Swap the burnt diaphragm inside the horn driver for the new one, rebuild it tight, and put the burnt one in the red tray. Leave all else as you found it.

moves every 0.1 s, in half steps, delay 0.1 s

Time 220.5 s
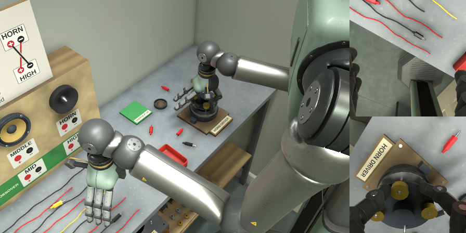C546 R531722477500600500400500493035t500470645i523602630m500523646r477602630e612669443 L460699372500600500528500596126t500576645i523426647m500426647r477426647e538668335

R520498494t500504500
Rt500502500
hold
hold
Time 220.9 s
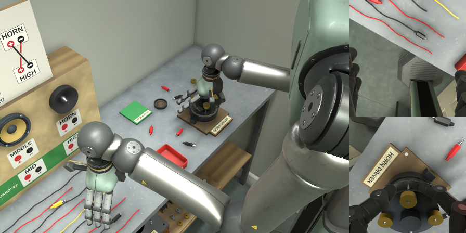C546 R534722475500600500400500494030t500475645i523602630m500523647r477602630e616668441 L460699370500600500527500596126t500576645i523426647m500426647r477426647e538668335

R504498500
hold
R510498499
R526500500
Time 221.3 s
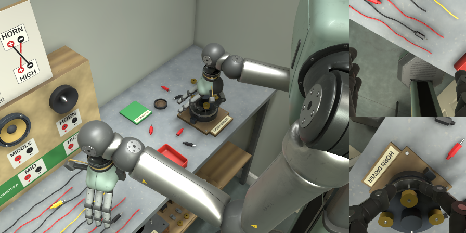C546 R535722476500600500400500494030t500475645i523602630m500523647r477602630e617668441 L460699371500600500528500596126t500576645i523426647m500426647r477426647e538669335

R528500520
R513498555
R483498562m500499500
R454498552
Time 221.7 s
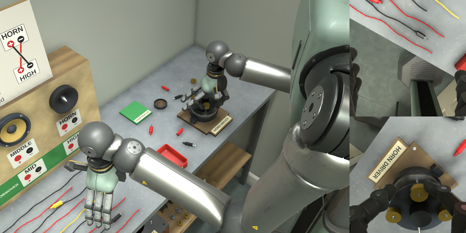C546 R537722481499600500400499493039t500475645i523602630m500532648r477602630e616668437 L460699369500600500527500596126t500576645i523426647m500426647r477426647e538668335

R451502496m500492498
R477500446m500498499
R519498434
R548498450
